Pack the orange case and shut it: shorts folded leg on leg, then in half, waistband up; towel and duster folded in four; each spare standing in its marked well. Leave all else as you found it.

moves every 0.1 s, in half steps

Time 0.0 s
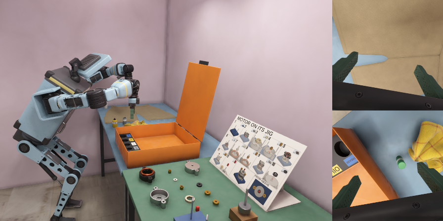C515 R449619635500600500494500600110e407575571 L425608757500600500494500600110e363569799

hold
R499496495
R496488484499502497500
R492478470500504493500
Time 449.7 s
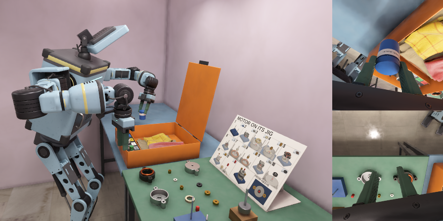C515 R461597466500600500445500583036e387550444 L465612630474592471575500434043e442557713

L466500455500532500500
L464502454500532500500
L464502454500530500500
L462500458500530500500
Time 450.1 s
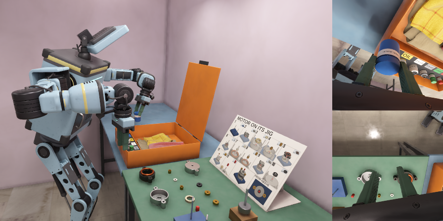C515 R461597466500600500445500583036e387549444 L457612620468592478557500418043e450559705

L459500458500532500500
L458502457500532500500e532500452
L455506458500532500500e531500449
L451512456500530500500
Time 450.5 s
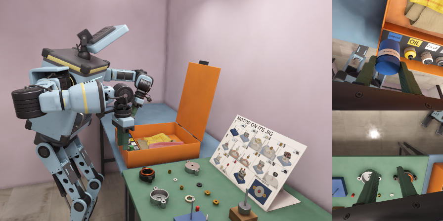C515 R461597466500600500445500583036e387549444 L448613611464592486536500407043e457559695

L449524457500530500500
L455532465500528500500
L464540475499526502500
L477546487
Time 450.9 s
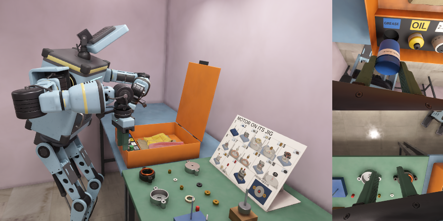C515 R461597466500600500445500583036e387549444 L439619604462592494516500401043e462565683

L489554496500504500500
L496548500
L497536501
L500518500
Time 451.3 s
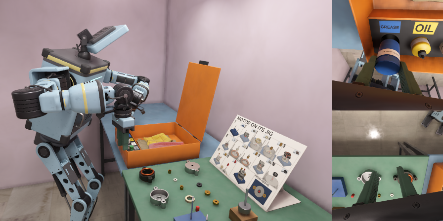C515 R461597466500600500445500583036e387549444 L437629603461592495514500401043e461571682

hold
hold
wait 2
L497502501
L496506500
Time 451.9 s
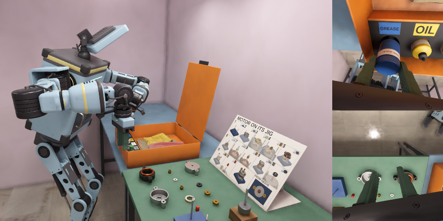C515 R461597466500600500445500583036e387549444 L437631603461592495514500401043e461571682

L495510501
L497510501498502499500e502500501
L500510500e502498501
L500510500
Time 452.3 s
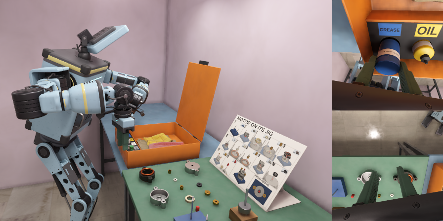C515 R461597466500600500445500583036e387549444 L436633603462592494513499401043e461572682

L500510500
L498512499
L498512499
L498510499
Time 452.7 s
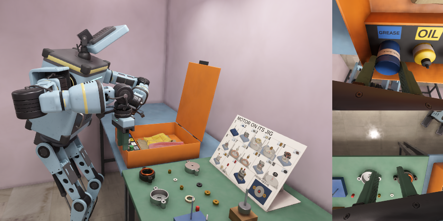C515 R461597466500600500445500583036e387549444 L436635603462592495513500401043e461573682

L498510499
L498510499
L498512499
L498512499
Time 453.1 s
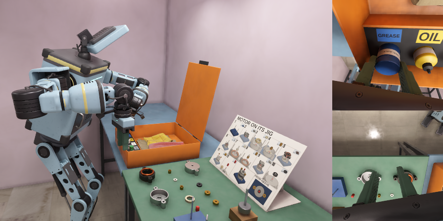C515 R461597466500600500445500583036e387549444 L436638603462592495513500401043e461574682

L498510499
L498510499
L497512501
L497512501
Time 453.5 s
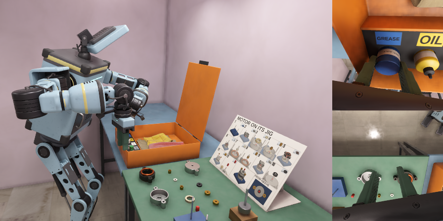C515 R461597466500600500445500583036e387549444 L436640603462592494513499401043e460575681

L500500500500500500500
hold
hold
hold
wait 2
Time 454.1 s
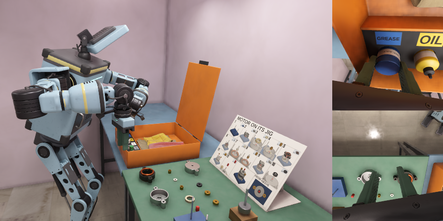C515 R461597466500600500445500583036e387549444 L436640603462592495513500401043e460575681

L500500500500500500510
L500500500500500500505
hold
hold
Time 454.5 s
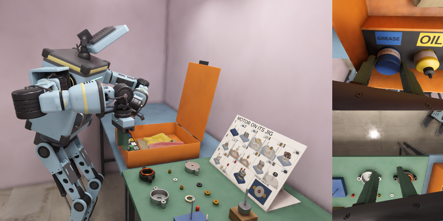C515 R461597466500600500445500583036e387549444 L436640603462592495513500401048e460575681

hold
hold
L500486500
L500470500
L503452499
